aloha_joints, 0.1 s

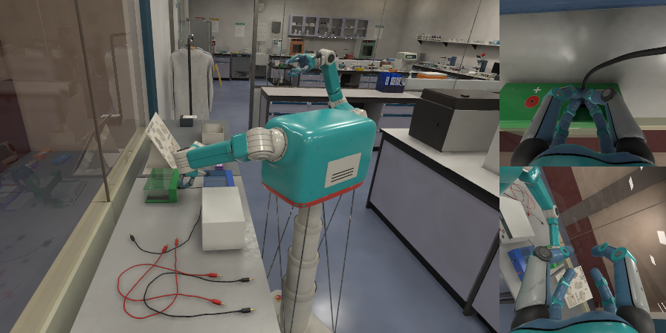R joints 71 52 0 115 114 -71 77, 339 -121 651, 13 97 -21, 95 -6 32, 39, tips 0 -27 123, 26 0 123, 0 26 123, -26 0 123. L joints 55 44 -64 77 49 -84 60, 550 337 60, 19 32 -93, -94 -20 -26, 7, tips 0 7 121, 9 0 122, 0 -13 124, -13 0 124. Torso joints 565. Base. Camera -755 919 813, 72 -55 -41, -59 -81 5
[0.955, 0.762, -1.114, 1.349, 0.853, -1.460, 1.043, 0.06, 0.000, 0.007, 0.121, 0.009, 0.000, 0.122, 0.000, -0.013, 0.124, -0.013, 0.000, 0.124, 1.232, 0.903, -0.003, 2.010, 1.986, -1.244, 1.339, 0.31, 0.000, -0.027, 0.123, 0.026, 0.000, 0.123, 0.000, 0.026, 0.123, -0.026, 0.000, 0.123, 0.565, 0.000, 0.000, 0.000]

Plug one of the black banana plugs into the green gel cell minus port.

[0.955, 0.762, -1.113, 1.353, 0.855, -1.461, 1.044, 0.00, 0.000, 0.005, 0.116, 0.000, 0.000, 0.113, 0.000, 0.001, 0.112, 0.002, 0.000, 0.112, 1.231, 0.904, -0.002, 2.011, 1.986, -1.244, 1.339, 0.32, 0.000, -0.027, 0.123, 0.027, 0.000, 0.123, 0.000, 0.027, 0.123, -0.027, 0.000, 0.123, 0.565, 0.000, 0.000, 0.000]
